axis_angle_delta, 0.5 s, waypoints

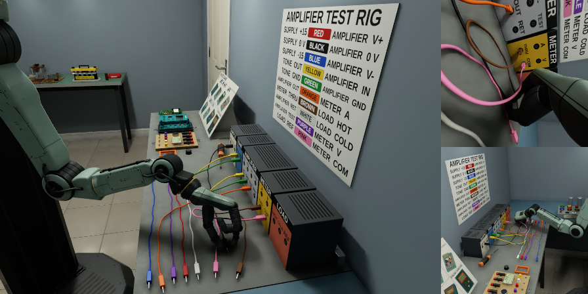R 695 154 18, 47 -41 -78, 74 66 10, 7, tips 17 38 148, 21 75 150, 8 53 90, -13 48 80. Base. Camera 944 -334 576, -44 78 -44, 87 49 1

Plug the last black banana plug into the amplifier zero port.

position: -1.0 1.0 -0.2; rotation: 0.93 0.27 -0.26 0.3; gripper: 0.7; thumb: 0.5 0.0 0.0; index: 0.0 -0.1 0.0; middle: 0.0 0.0 0.0; ring: 0.0 0.0 0.0
base: 0.1 0.0 0.0
